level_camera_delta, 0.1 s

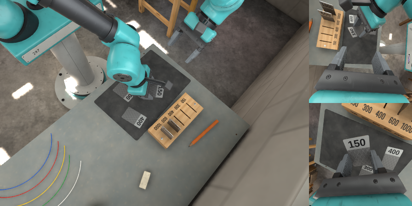R 19 596 274, 38 92 5, -15 12 -98, 50. L 117 475 356, -53 75 -40, -71 -13 69, 68. Camera 680, 6 94 35, 100 -7 0

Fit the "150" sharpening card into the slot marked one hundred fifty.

R496487499498485490490 L488505487495510501500
